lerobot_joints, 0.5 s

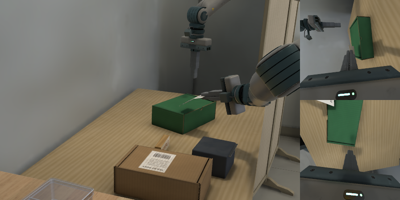R joints 104 21 -125 87 -74 62 -11, 664 -129 170, 0 0 -100, 93 -36 0, 0. L joints 66 56 -113 129 -39 -44 -159, 563 125 161, 75 -59 -28, -29 9 -95, 0. Torso joints 765. Base. Camera 338 1475 573, 30 -90 -31, -95 -32 3
{"right_j1.pos": 103.9, "right_j2.pos": 21.1, "right_j3.pos": -124.7, "right_j4.pos": 86.8, "right_j5.pos": -73.5, "right_j6.pos": 61.9, "right_j7.pos": -11.0, "right_grip.pos": 0, "left_j1.pos": 66.4, "left_j2.pos": 55.7, "left_j3.pos": -113.3, "left_j4.pos": 129.0, "left_j5.pos": -39.0, "left_j6.pos": -43.7, "left_j7.pos": -158.6, "left_grip.pos": 0, "t1.pos": 765.3, "forward.pos": 0.0, "left.pos": 0.0, "turn_left.pos": 0.0}

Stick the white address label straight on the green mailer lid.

{"right_j1.pos": 104.0, "right_j2.pos": 21.2, "right_j3.pos": -124.7, "right_j4.pos": 86.9, "right_j5.pos": -73.5, "right_j6.pos": 61.9, "right_j7.pos": -11.0, "right_grip.pos": 0, "left_j1.pos": 72.6, "left_j2.pos": 40.1, "left_j3.pos": -114.3, "left_j4.pos": 117.3, "left_j5.pos": -31.5, "left_j6.pos": -42.2, "left_j7.pos": -156.8, "left_grip.pos": 0, "t1.pos": 764.9, "forward.pos": 0.1, "left.pos": 0.2, "turn_left.pos": 0.0}
